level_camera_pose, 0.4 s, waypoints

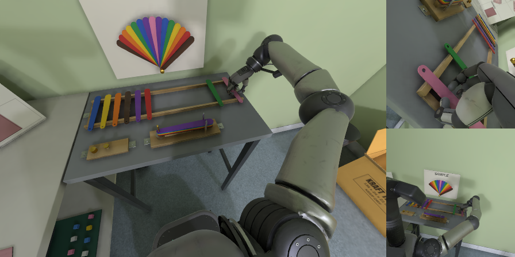R 178 379 478, 0 100 0, -97 0 -25, 8, tips 15 24 90, 15 52 91, 6 37 61, -8 34 54. Base. Camera 390, 0 79 61, 100 0 0
R544595370500600500403500475008t500500500i500500500m500500500r500500500 B500500500

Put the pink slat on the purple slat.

R539586365500600500400500490000t500505499i501494498m500500496r500500496
